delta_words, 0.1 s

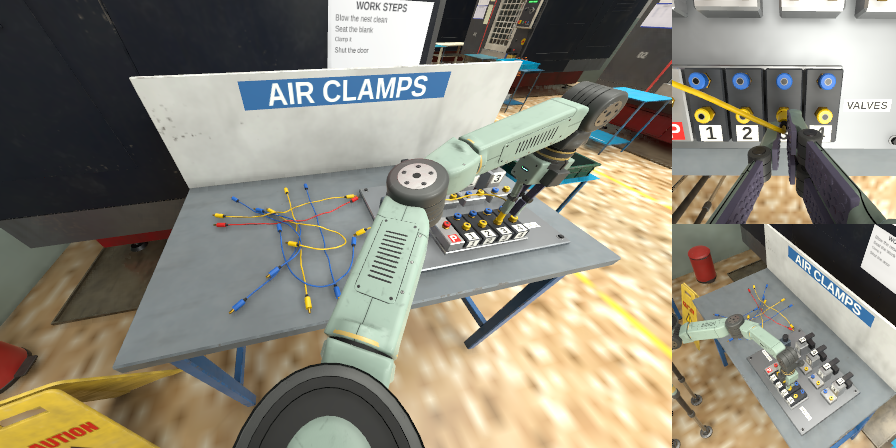R 455 374 454, -1 100 5, 98 0 21, 6. Base. Head -4 44. Camera 495, 0 69 72, 100 0 0

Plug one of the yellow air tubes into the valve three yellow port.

R down 1 tipaway 0 open 15 B500500500
